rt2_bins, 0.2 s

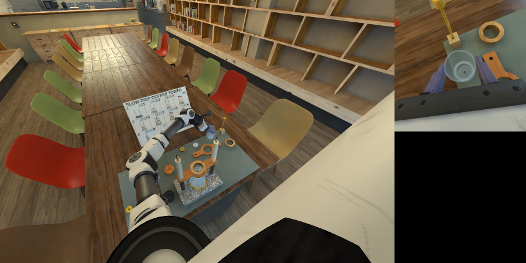R 738 -460 820, -14 -68 -72, -98 21 0, 56. Base. Head -32 46. Camera 238 -42 1465, 59 -37 -72, -53 -85 0

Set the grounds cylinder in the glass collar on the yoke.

0 128 128 129 128 128 128 148 128 128 128 128 128
